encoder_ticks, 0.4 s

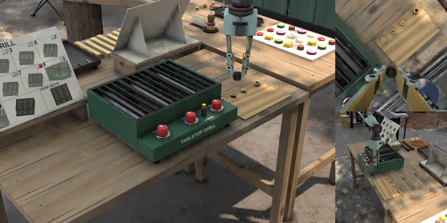R joints 4 30 112 -2 37 -134, 718 -55 209, 1 -2 -100, -76 -65 1, 29. Torso joints 148. Base. Camera -402 1243 1043, 66 -55 -51, -65 -76 -2
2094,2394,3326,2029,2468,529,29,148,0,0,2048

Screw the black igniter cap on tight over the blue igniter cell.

2008,2382,3321,2045,2489,411,0,148,0,0,2048
